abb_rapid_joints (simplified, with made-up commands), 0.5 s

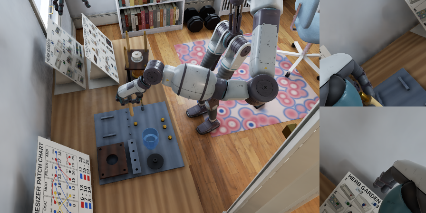R joints 93 45 -71 92 -121 78 -135, 817 -219 463, 0 0 -100, 100 0 0, 119, tips 21 -14 152, 30 130 154, 6 130 155. L joints 50 52 -45 102 47 -61 25, 726 283 210, 4 0 -100, -97 25 -4, 3, tips 24 -41 133, 28 -73 135, 9 -55 79. Torso joints 557. Base. Camera 881 1011 1162, -24 -55 -80, -91 41 -1
T_ROB_R: MoveAbsJ [92.8,44.5,-70.9,91.9,-120.9,78.2,-134.7], v10, fine, tool0;
T_ROB_R: g_MoveTo 119.0;
T_ROB_R: Set_thumb [21.3,-13.6,151.9];
T_ROB_R: Set_index [29.9,129.6,153.6];
T_ROB_R: Set_middle [5.7,130.3,154.5];
T_ROB_L: MoveAbsJ [49.8,51.6,-44.8,102.1,46.5,-61.4,25.0], v10, fine, tool0;
T_ROB_L: g_MoveTo 2.7;
T_ROB_L: Set_thumb [24.0,-40.8,132.8];
T_ROB_L: Set_index [28.5,-72.6,135.3];
T_ROB_L: Set_middle [8.8,-55.3,79.2];
Set_torso [556.8];
Set_base [0.0,0.0,0.0];

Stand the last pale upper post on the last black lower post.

T_ROB_R: Set_thumb [21.2,-13.5,151.9];
T_ROB_R: Set_index [30.0,129.5,153.6];
T_ROB_R: Set_middle [5.7,130.2,154.5];
T_ROB_L: MoveAbsJ [52.4,50.2,-45.5,116.0,42.6,-73.4,36.1], v300, fine, tool0;
T_ROB_L: g_MoveTo 0.0;
T_ROB_L: Set_thumb [26.4,-56.0,126.2];
T_ROB_L: Set_index [30.1,-57.5,126.4];
T_ROB_L: Set_middle [8.8,-55.3,79.1];
